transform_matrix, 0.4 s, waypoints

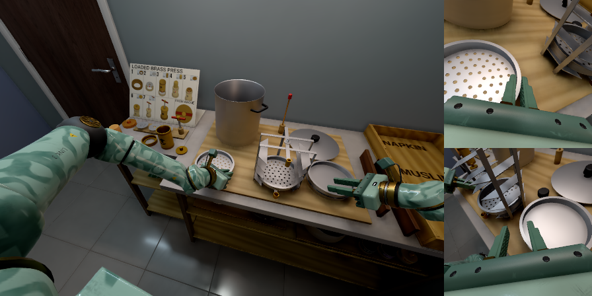R 591 -188 928, 38 72 -58, 89 -46 0, 36. L 565 175 852, 75 -31 -58, -38 -92 0, 9. Base. Camera 133 31 1412, 68 27 -68, 37 -93 0
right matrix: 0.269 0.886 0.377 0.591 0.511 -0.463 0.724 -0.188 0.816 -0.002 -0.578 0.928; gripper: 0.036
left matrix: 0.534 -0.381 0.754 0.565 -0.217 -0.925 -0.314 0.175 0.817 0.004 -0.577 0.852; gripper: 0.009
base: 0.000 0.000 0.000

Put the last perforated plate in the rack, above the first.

right matrix: 0.261 0.886 0.384 0.590 0.513 -0.464 0.722 -0.188 0.818 0.009 -0.575 0.927
left matrix: 0.531 -0.380 0.757 0.565 -0.210 -0.925 -0.317 0.174 0.821 0.010 -0.571 0.855; gripper: 0.000
